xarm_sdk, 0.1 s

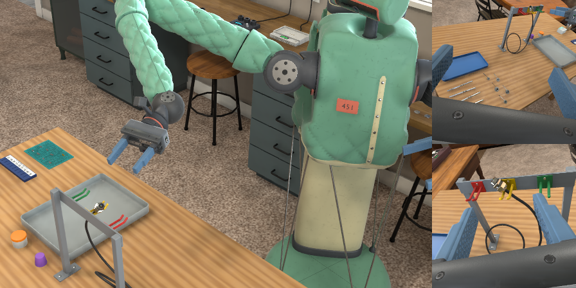R 641 -613 1122, 90 -34 -26, -36 -93 -1, 64. L 730 44 1254, 25 -93 -26, -97 -26 0, 110. Camera 1790 -260 1978, -82 -9 -56, -13 99 2
right.set_servo_cartesian([640.9, -612.7, 1121.7, -177.6, -75.1, -23.2])
right.set_gripper_position(497)
left.set_servo_cartesian([730.3, 43.9, 1253.7, 179.7, -75.1, -74.6])
left.set_gripper_position(850)

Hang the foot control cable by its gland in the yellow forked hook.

finish()
